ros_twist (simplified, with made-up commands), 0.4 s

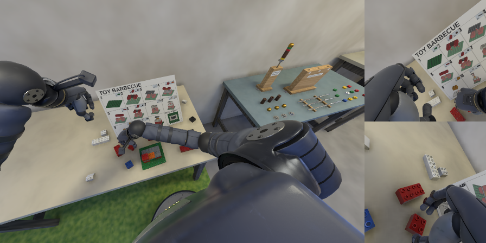R 529 9 39, 0 1 -100, 83 56 0, 44, tips 15 17 124, 23 76 126, 6 75 125, -10 40 66, -22 39 59. L 522 40 338, 0 0 -100, -97 26 0, 12, tips 18 -28 106, 17 -66 108, 6 -44 74, -10 -40 66, -22 -39 59. Base. Head -37 53. Camera 110 -44 662, 48 -36 -80, -60 -80 0

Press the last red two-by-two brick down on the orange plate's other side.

right_twist: {linear: {x: 0.000, y: -0.001, z: -0.035}, angular: {x: -0.01, y: -0.02, z: 0.00}}
right_gripper: {position: 0.031}
right_thumb: {thumb_x: 0.000, thumb_y: 0.012, thumb_z: 0.000}
right_index: {index_x: 0.000, index_y: -0.020, index_z: 0.000}
right_middle: {middle_x: 0.000, middle_y: -0.016, middle_z: 0.000}
right_ring: {ring_x: 0.000, ring_y: 0.000, ring_z: 0.000}
right_little: {little_x: 0.000, little_y: 0.000, little_z: 0.000}
left_twist: {linear: {x: 0.000, y: 0.000, z: 0.000}, angular: {x: 0.00, y: 0.00, z: 0.00}}
left_gripper: {position: 0.012}
left_thumb: {thumb_x: 0.000, thumb_y: 0.000, thumb_z: 0.000}
left_index: {index_x: 0.000, index_y: 0.000, index_z: 0.000}
left_middle: {middle_x: 0.000, middle_y: 0.000, middle_z: 0.000}
left_ring: {ring_x: 0.000, ring_y: 0.000, ring_z: 0.000}
left_little: {little_x: 0.000, little_y: 0.000, little_z: 0.000}
cmd_vel: {linear: {x: 0.000, y: 0.000}, angular: {z: 0.000}}
head: {pan: 0.00, tilt: 0.00}
